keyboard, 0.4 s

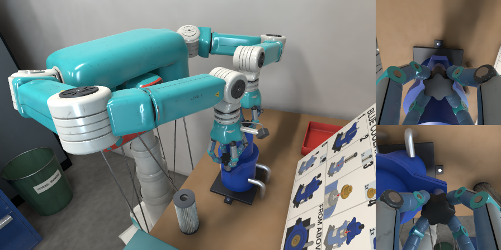R 60 415 457, -1 100 0, -97 0 -23, 32, tips 0 -23 122, 21 0 122, 0 22 122, -22 0 122. L 145 414 612, 0 100 0, 94 0 33, 31, tips 0 23 122, 22 0 122, 0 -22 122, -22 0 122. Base. Camera 596, -6 54 84, 99 12 0

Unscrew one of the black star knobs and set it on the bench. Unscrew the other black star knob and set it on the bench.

R> z5 thumb 0 -23 11 index 31 0 18 middle 0 31 17 ring -32 0 18 L> d1 z5 thumb 0 22 10 index 30 0 15 middle 0 -32 17 ring -30 0 15
